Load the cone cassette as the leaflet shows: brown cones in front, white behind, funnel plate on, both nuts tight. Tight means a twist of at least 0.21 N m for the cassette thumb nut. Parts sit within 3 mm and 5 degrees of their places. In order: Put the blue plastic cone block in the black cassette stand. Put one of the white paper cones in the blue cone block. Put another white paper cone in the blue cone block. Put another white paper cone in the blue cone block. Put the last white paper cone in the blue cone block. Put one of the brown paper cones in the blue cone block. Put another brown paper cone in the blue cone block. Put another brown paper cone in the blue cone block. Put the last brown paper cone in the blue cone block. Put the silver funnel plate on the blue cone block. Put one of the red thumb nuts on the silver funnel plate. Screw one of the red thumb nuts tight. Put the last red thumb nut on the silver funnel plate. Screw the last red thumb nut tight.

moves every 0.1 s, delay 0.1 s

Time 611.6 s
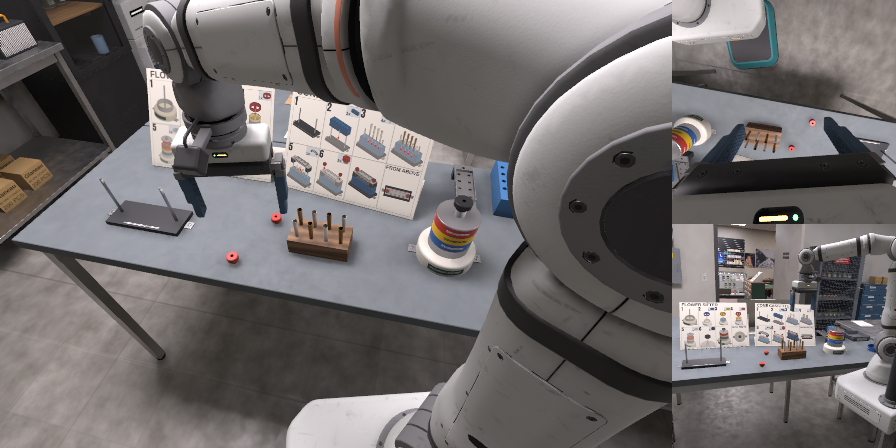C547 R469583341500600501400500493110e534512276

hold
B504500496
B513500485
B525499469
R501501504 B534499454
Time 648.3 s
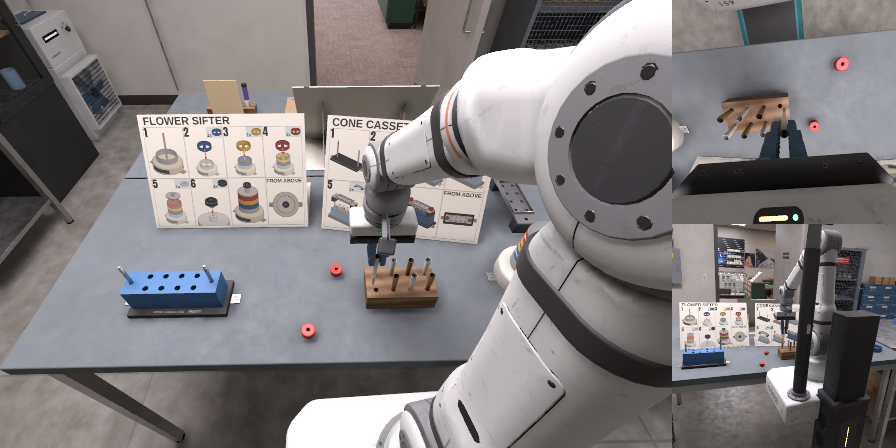C547 R520626349500600501400500498011e538512276

R452496479
R449496480
R447496483
R446496487
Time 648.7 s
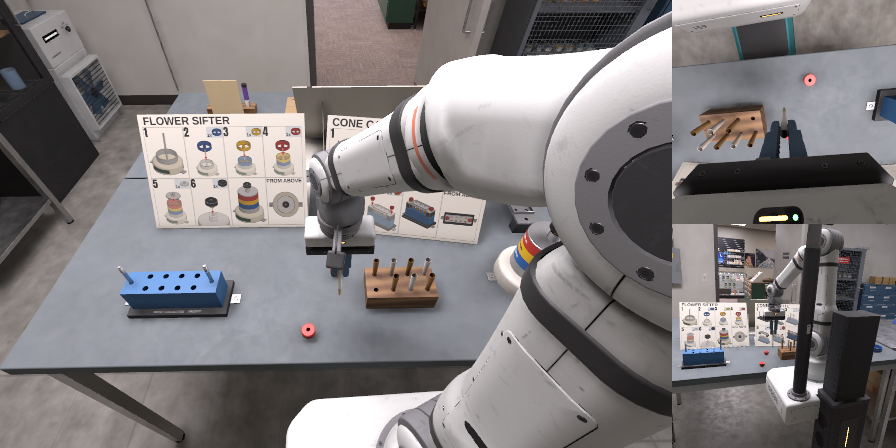C547 R500625340501600501400501498011e537511275

R445496490
R444496494
R444497498
R444497503
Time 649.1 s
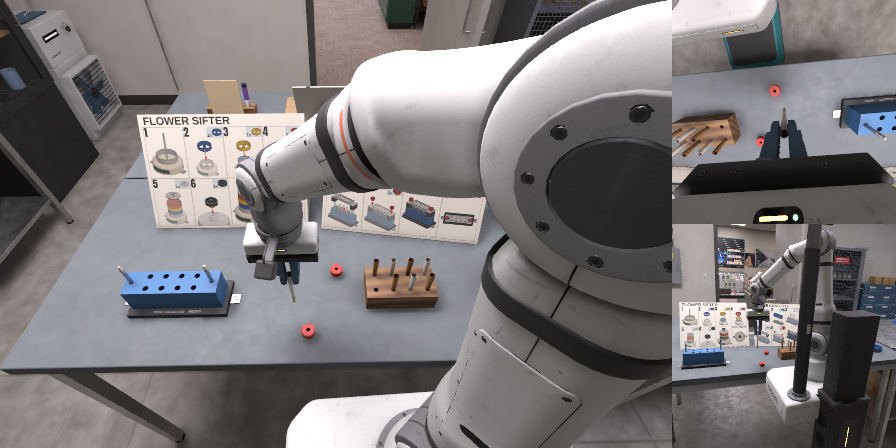C547 R474622336500600501400500498011e529513281

R444497506
R445497510
R446498513
R446498516
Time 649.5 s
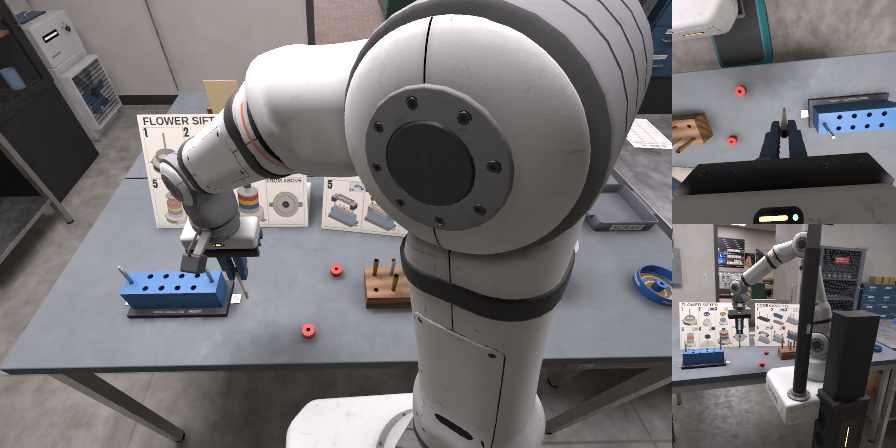C547 R454621339500600501400500498011e515517290

R446498516
R446498516
R447498516
R447497516
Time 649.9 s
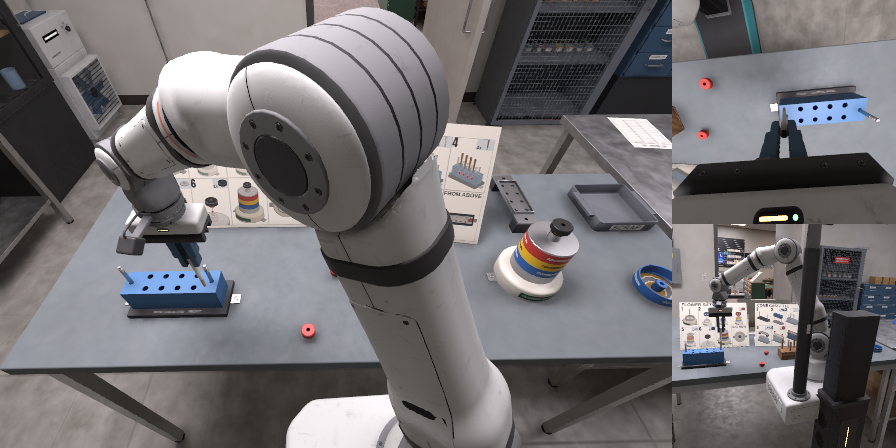C547 R431620346500600501400500498011e499524299

R448497516
R450498515
R455499514
R467504510
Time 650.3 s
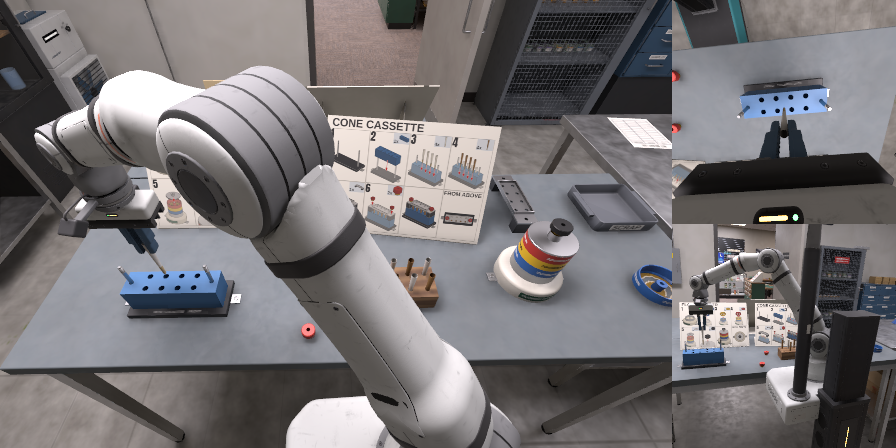C547 R410619352500600500400500498011e484536305

R480509506
R492513502
R498514501
R500509500
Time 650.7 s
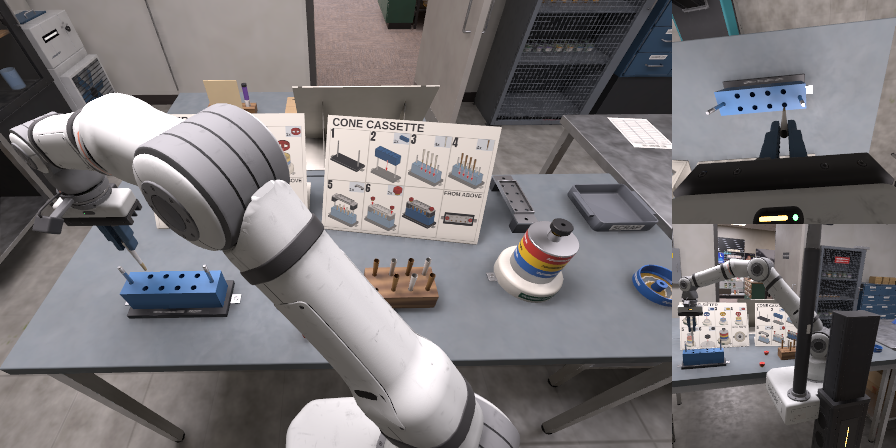C547 R402623354500600501400500498011e479541308

R500503500
hold
hold
R501504500500499500500
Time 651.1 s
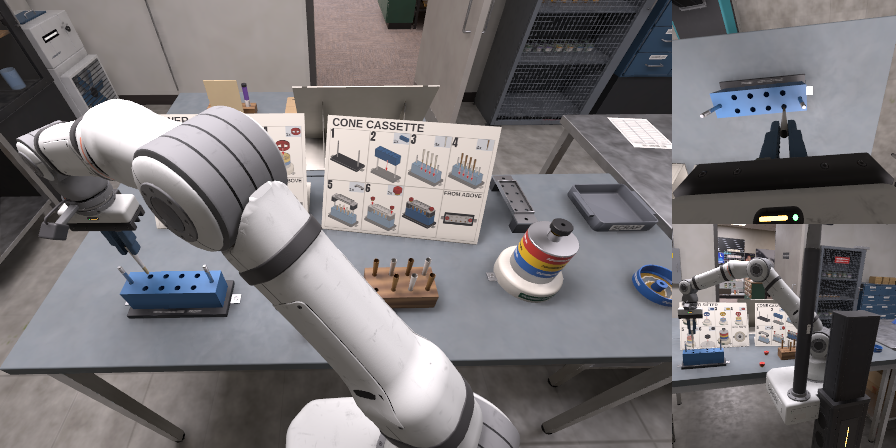C547 R402625354500600501400500498011e479541308

R501508500
R500511499
R500514499
R500520500
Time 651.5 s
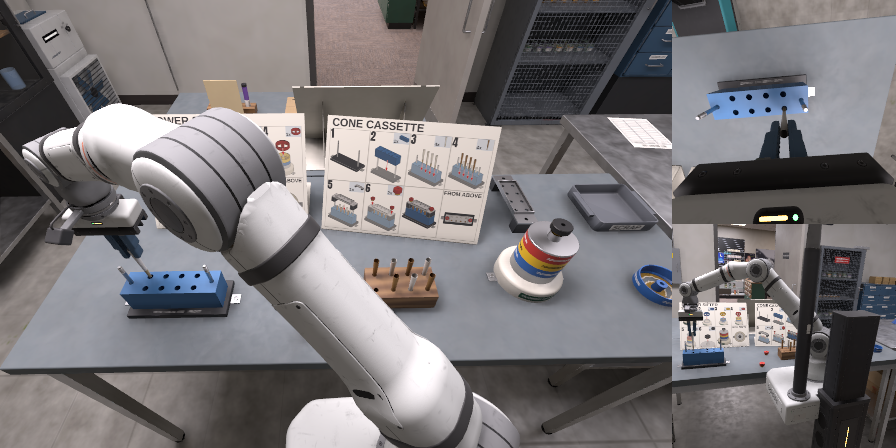C547 R402629354500600501400500497011e478542308

R500525500
R500527500
R500525500
R500519500
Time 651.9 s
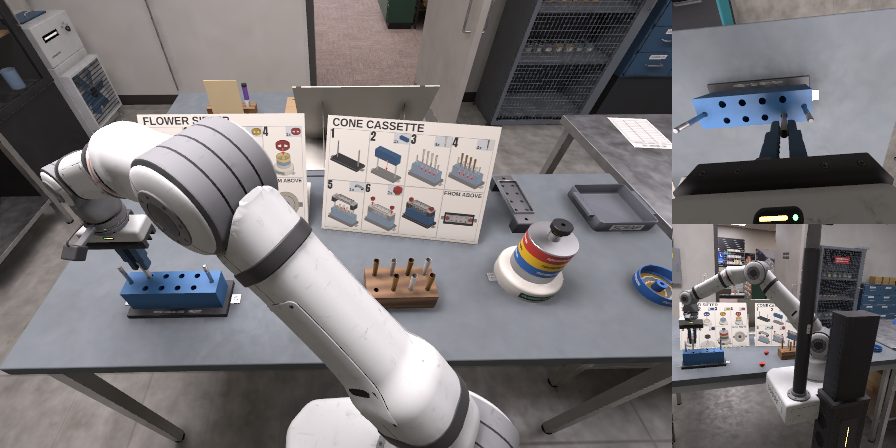C547 R402640354500600501400500497011e475545310

R500513500
hold
hold
R500500500
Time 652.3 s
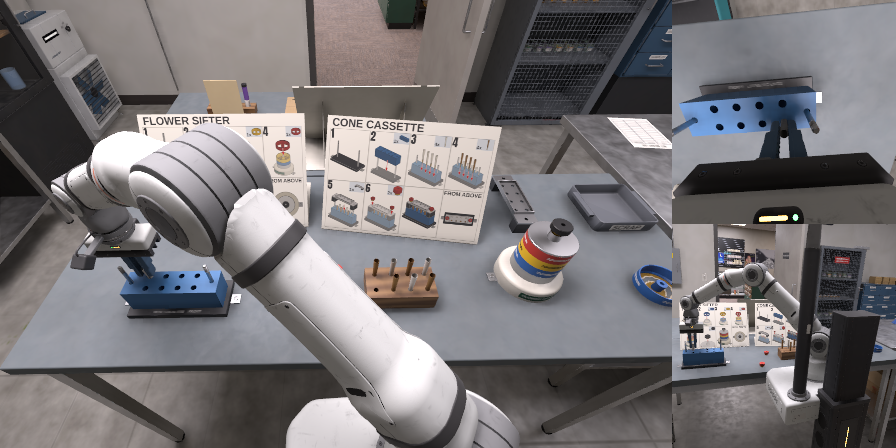C547 R402643354500600501400500497011e475546310

hold
R500500500500500500512
hold
hold
hold
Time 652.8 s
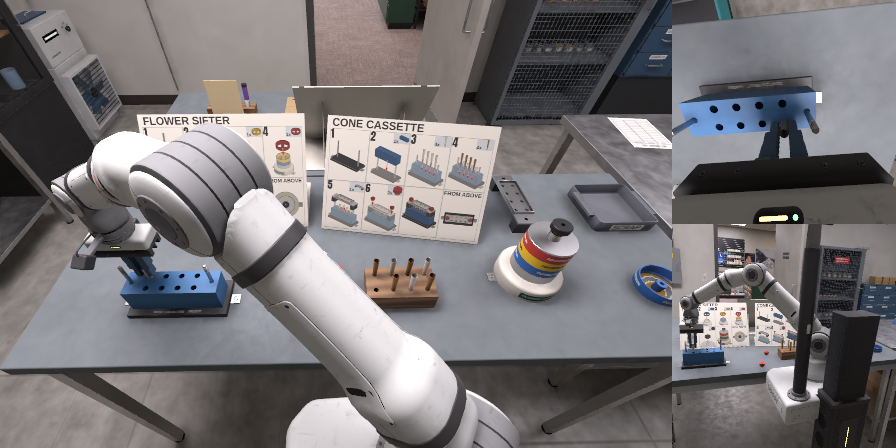C547 R402643354500600501400500497021e475546310

R500499500
R500493500
R501485500
R504473500
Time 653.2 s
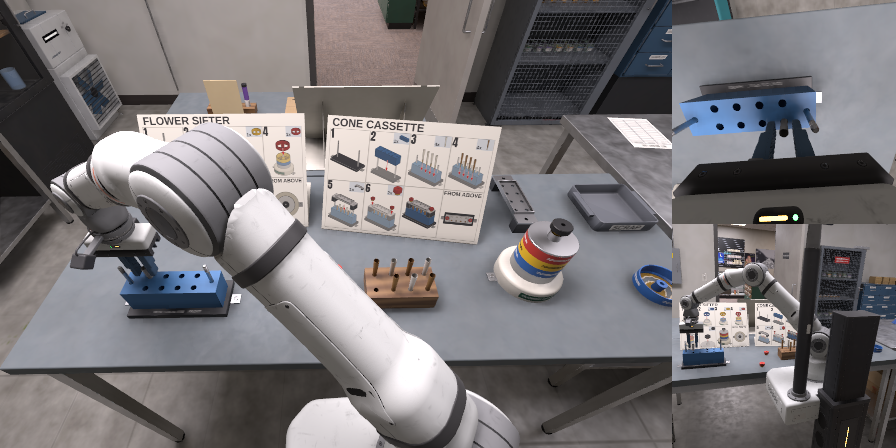C547 R402641354500600501400500497023e476545310

R509465500
R522469501
R536480501
R547491502
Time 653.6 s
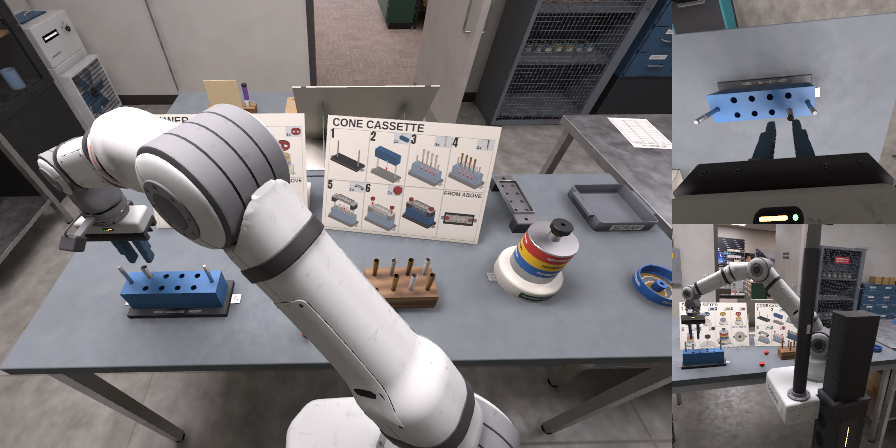C547 R409629354499600501400499497023e484537307

R552497503
R555500503
R555500503
R555500502
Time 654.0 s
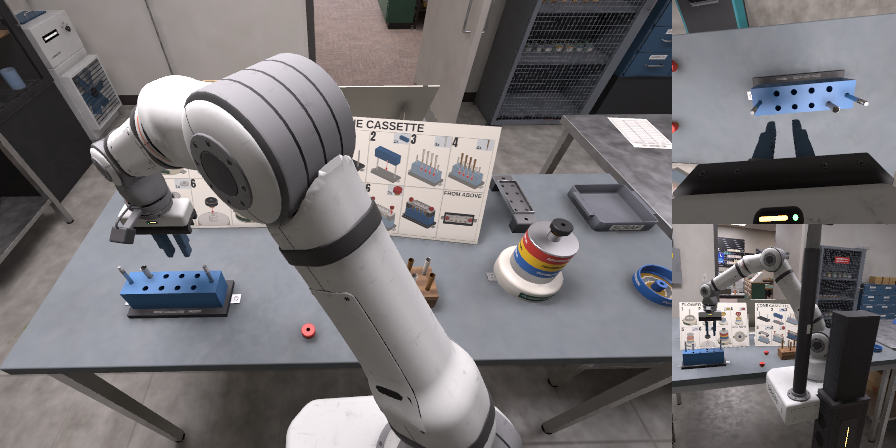C547 R431628356499600501400499497023e498527304

R555500502
R555501503
R555501503
R555500503
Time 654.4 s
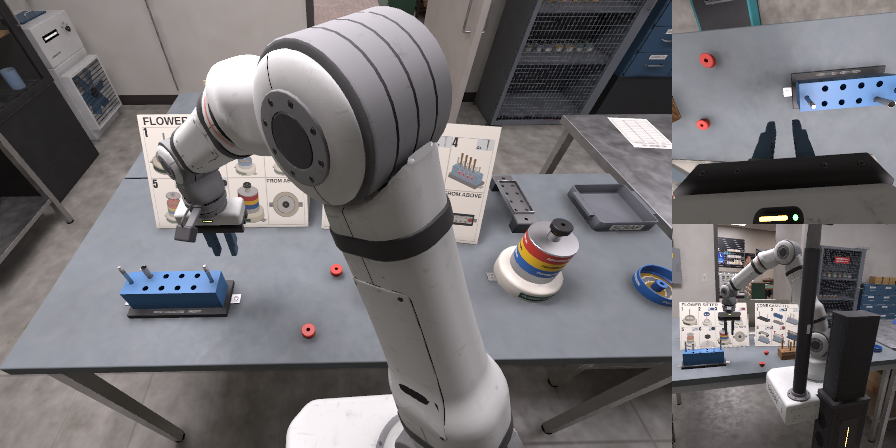C547 R454629357499600501400499497023e511520300

R555500502
R556500502
R555500503
R555500503
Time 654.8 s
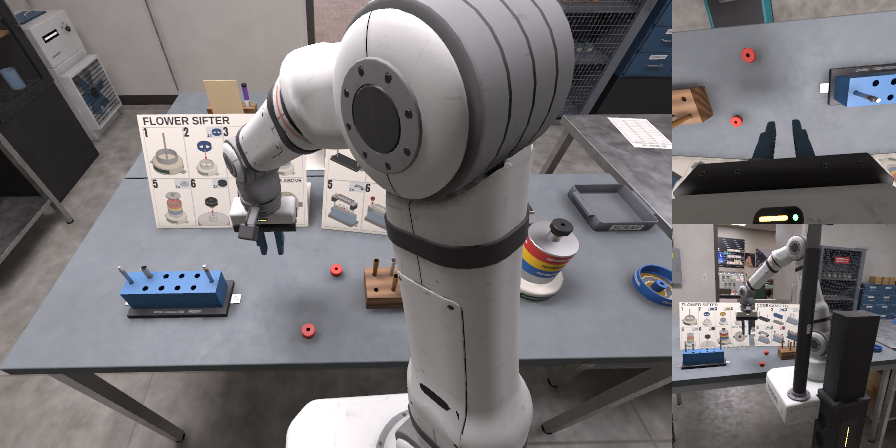C547 R477629358499600501400499497023e523516296

R555500503
R555501503
R555501503
R555500503
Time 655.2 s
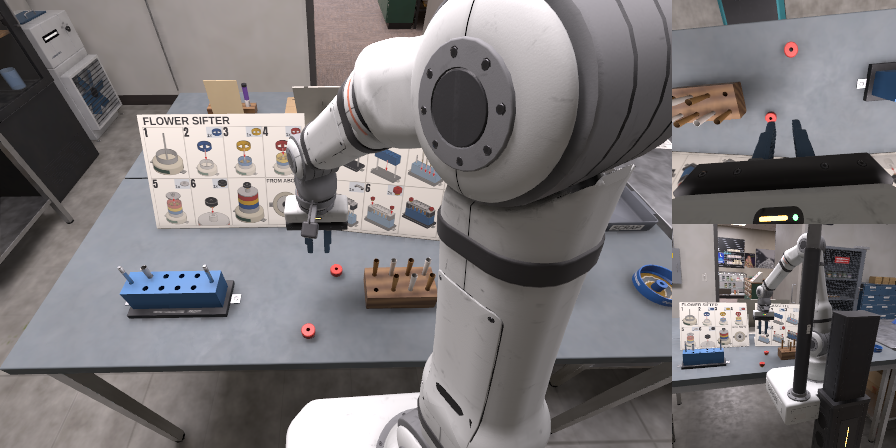C547 R501629359499600501400499497023e531514291

R555500503
R555500503
R553502503
R543507503
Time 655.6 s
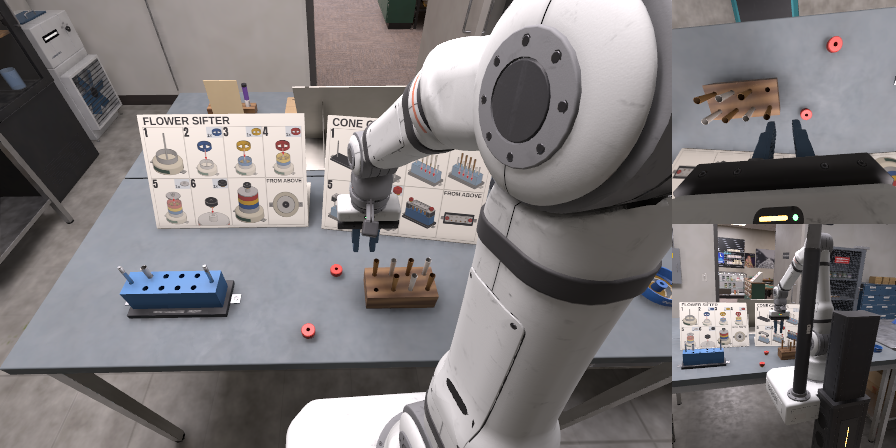C547 R527630361499600501400499497023e537513289

R532513502
R518516502
R507515502
R501509501
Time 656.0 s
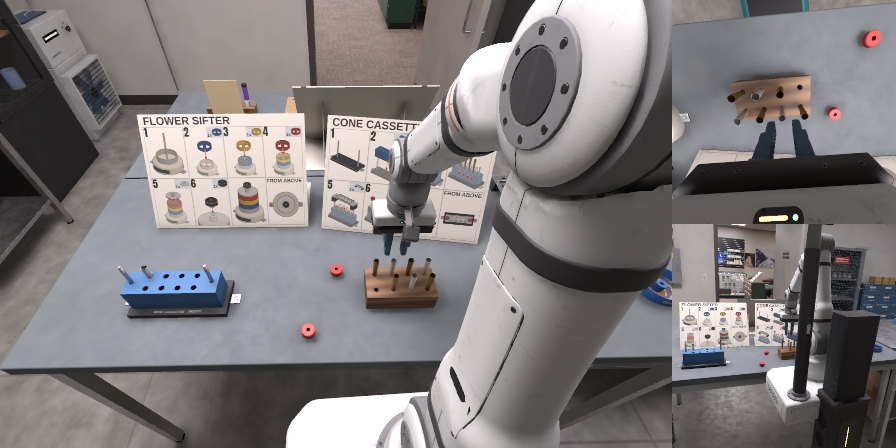C547 R535636361500600501400500497023e539514293

hold
hold
R500500500
R500501500
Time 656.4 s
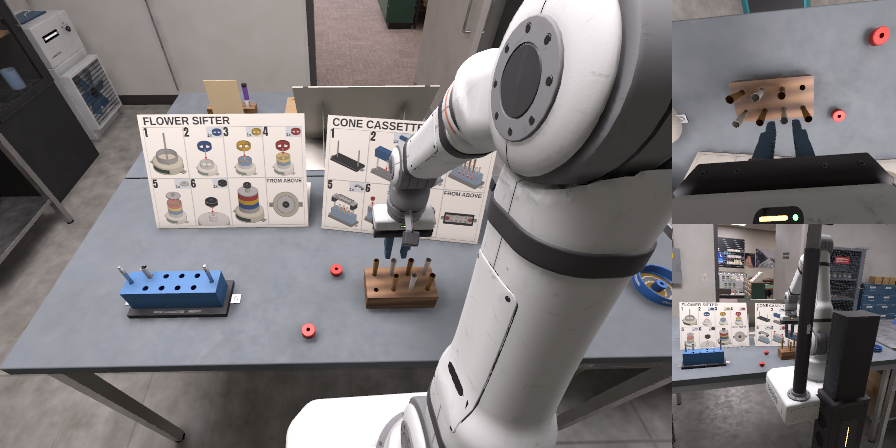C547 R535637362500600501400500497023e539514294

R500504500
R500508499
R500515500
R500519500
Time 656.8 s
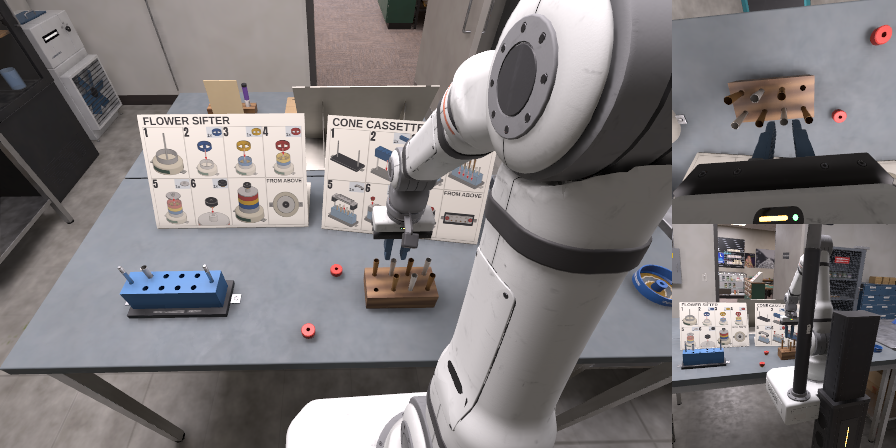C547 R535639361500600501400500497023e538515297

R500517500
R500512500
hold
hold
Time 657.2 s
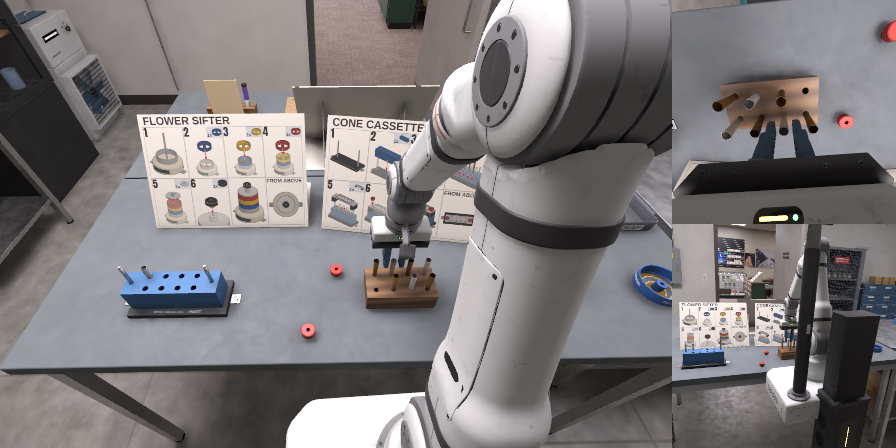C547 R535646361500600501400500497023e538516301

hold
R500500500500501500486
hold
hold
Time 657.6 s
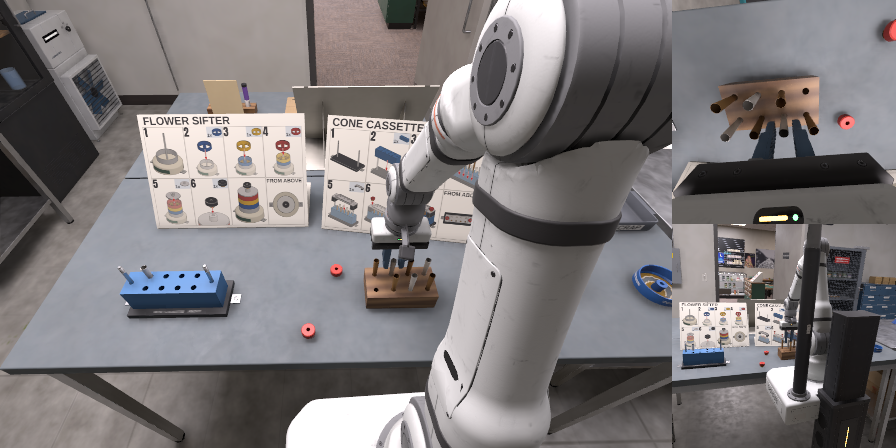C547 R535646361500600501400500498013e538516301

hold
hold
hold
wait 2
R500493500
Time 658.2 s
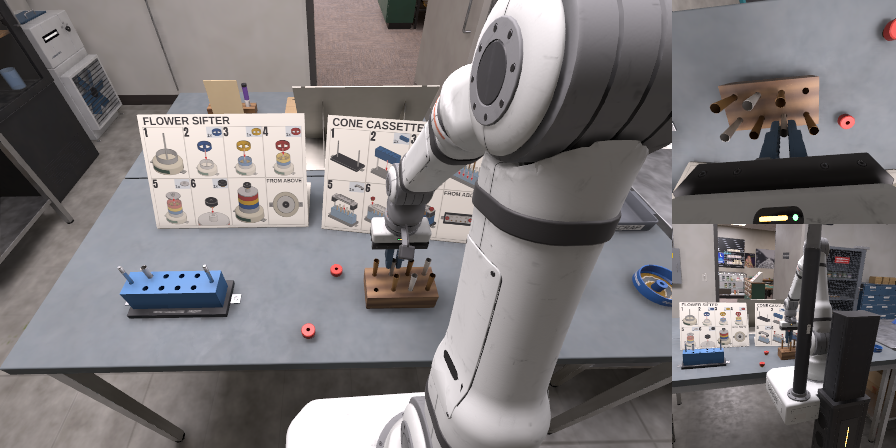C547 R535646362500600501400500498011e538516301

R500485500
R500471499
R500459499
R497451500
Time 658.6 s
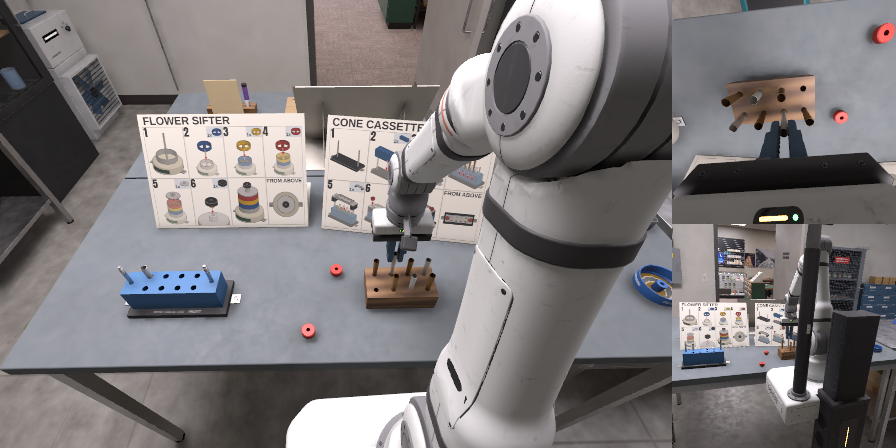C547 R535634361500600501400500498011e539514292

R492449500
R481452499
R470458498
R459470498
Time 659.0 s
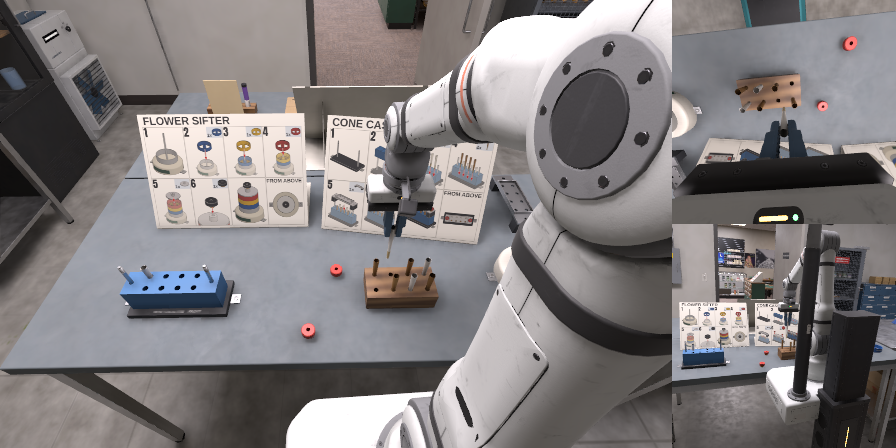C547 R528614361501600501400501498011e538512280

R451481498
R446491498
R445497498
R445501498
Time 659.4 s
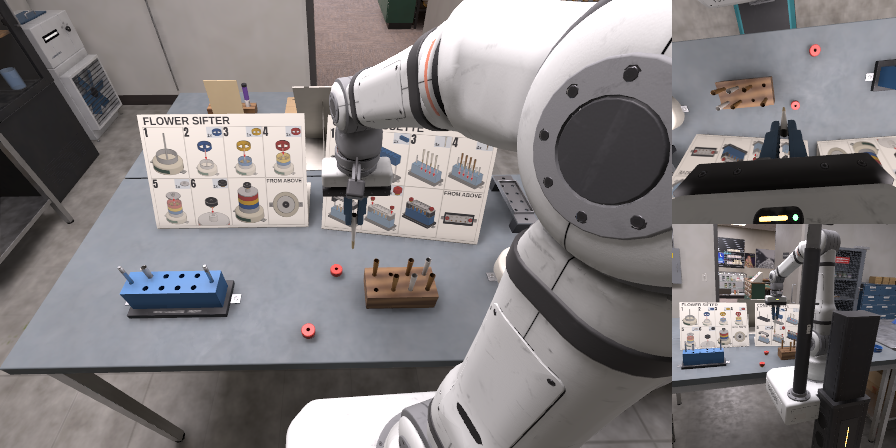C547 R504609360501600501400501498011e536512280

R445501498
R444501497
R444501497
R444501498
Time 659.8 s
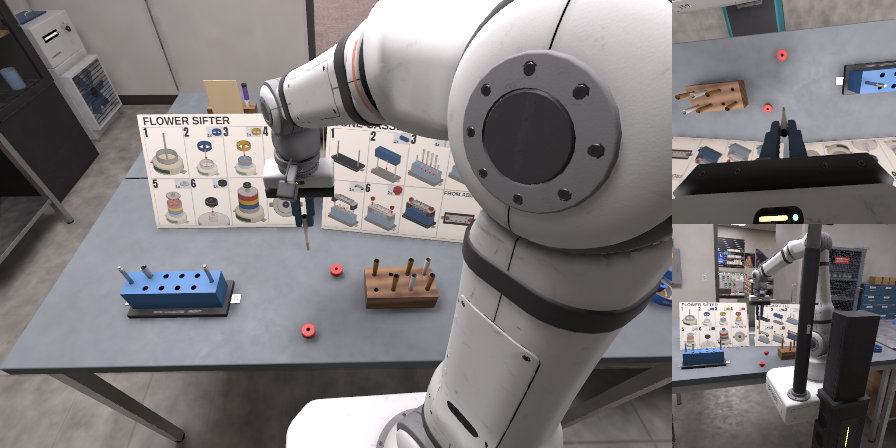C547 R484609358501600501400501498011e529513287

R444501498
R444502497
R445502497
R445501498
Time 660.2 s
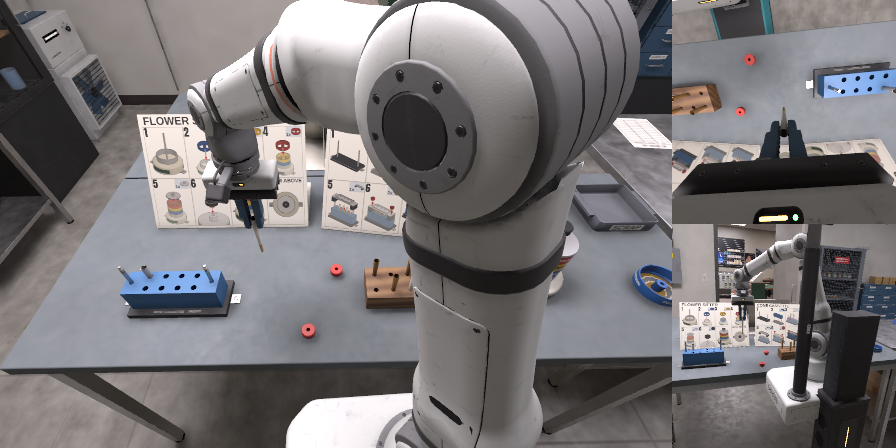C547 R460609357500600501400500498011e519516293

R445501498
R444501497
R445501497
R445501498
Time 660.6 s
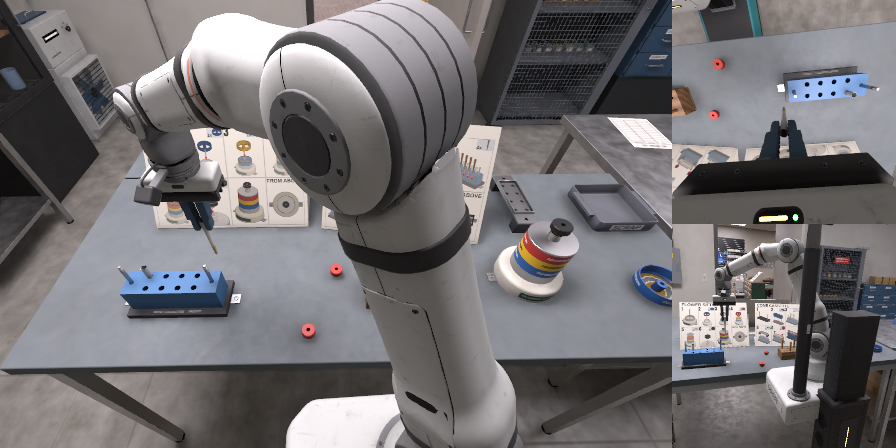C547 R437609356500600501400500498011e505522299

R446502498
R449507498
R455515498
R468527498
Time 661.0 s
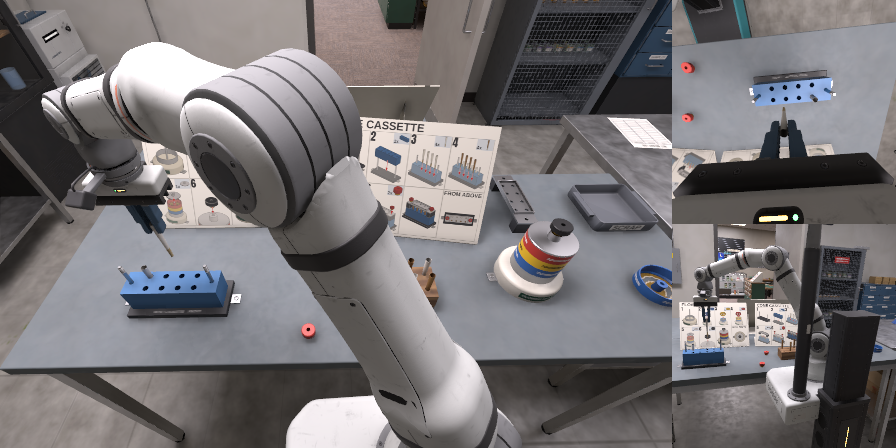C547 R416612355500600501400500498011e490531304

R481534499
R492530500
R498520500
R501510500
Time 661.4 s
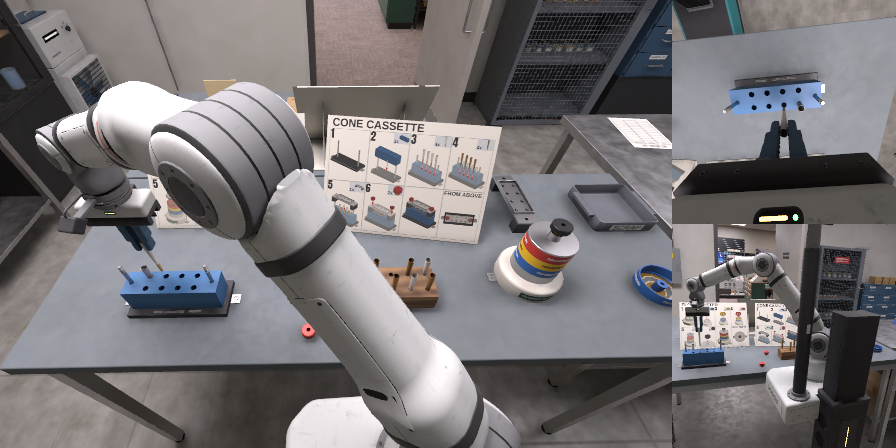C547 R410624354500600500400500498011e485536307

hold
hold
hold
R500504500
R500508500
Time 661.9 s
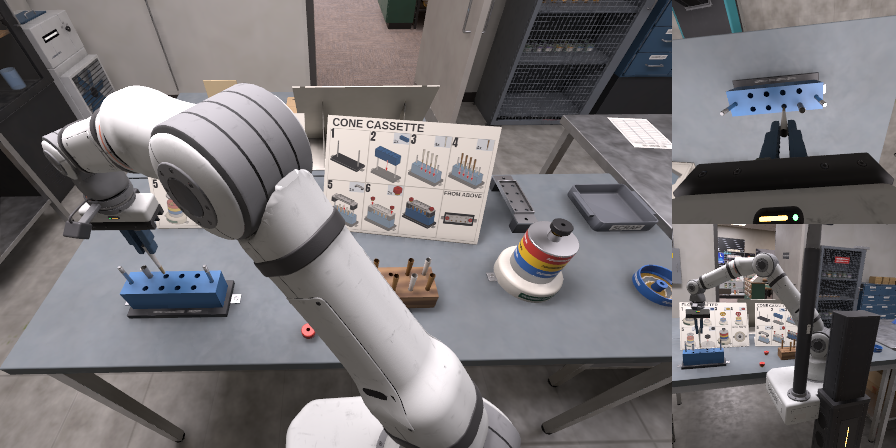C547 R411624355500600501400500498011e484536307

R500512500
R500514500
R500519500
R500524500
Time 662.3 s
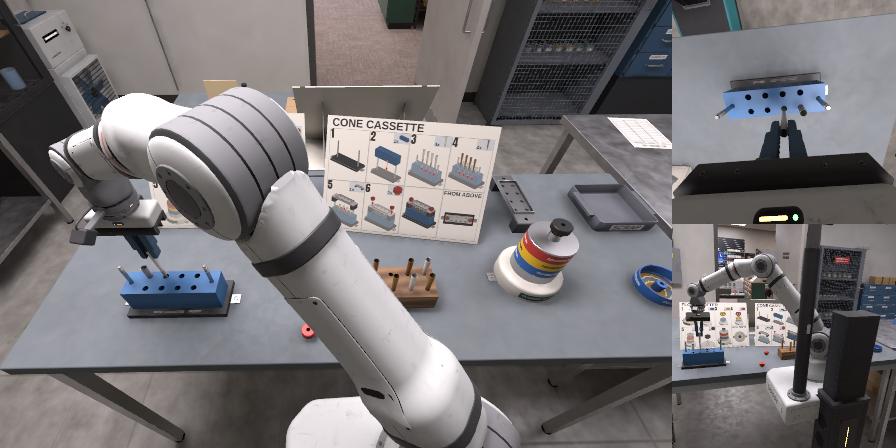C547 R410631355500600501400500498011e483538308

R500527500
R500526500
R500520500
R500513500
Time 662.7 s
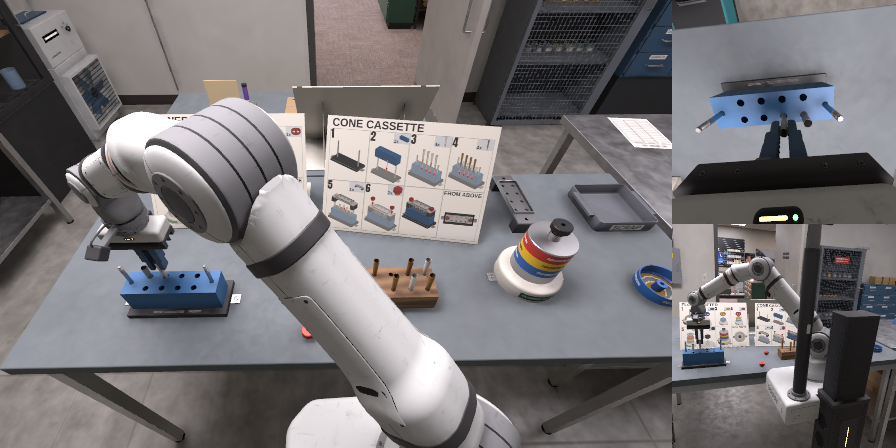C547 R410642355500600501400500498011e480541310

R501506499
hold
hold
hold
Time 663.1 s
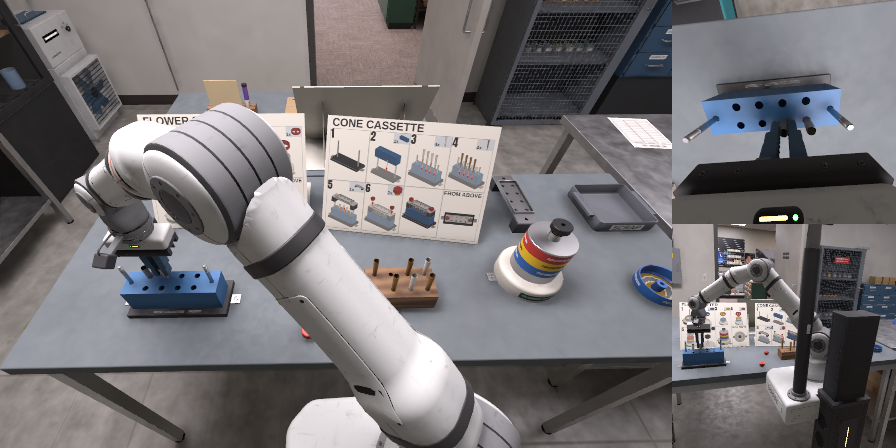C547 R411643355500600501400500498011e480542310

R500499500501500500513
hold
R500500500
hold
hold
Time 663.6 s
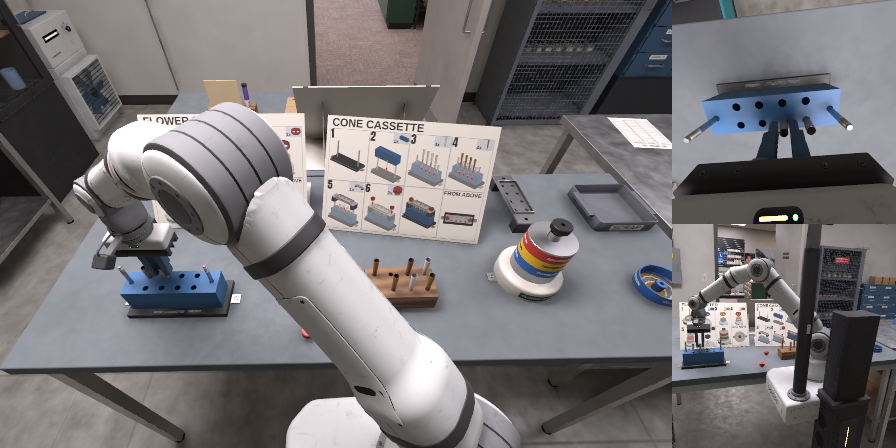C547 R411643355500600501400500498024e480541310

hold
R500496500
R500489500
R502479500
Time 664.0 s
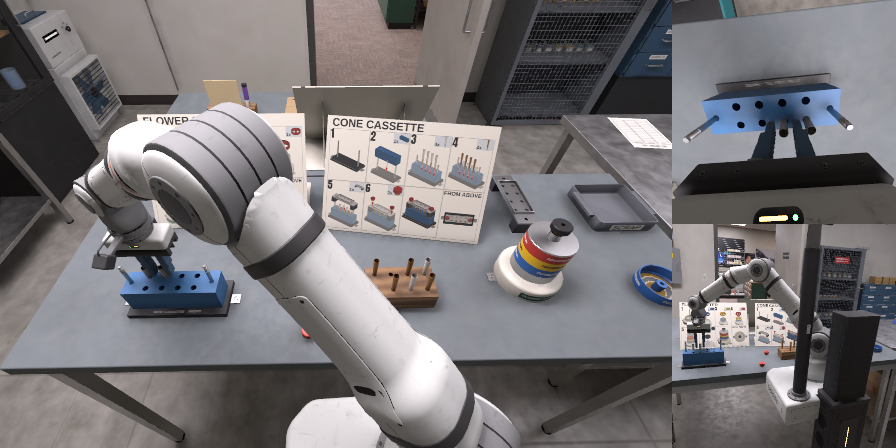C547 R411642355500600501400500498024e480541309

R505468500
R516466499
R530474499
R542486499
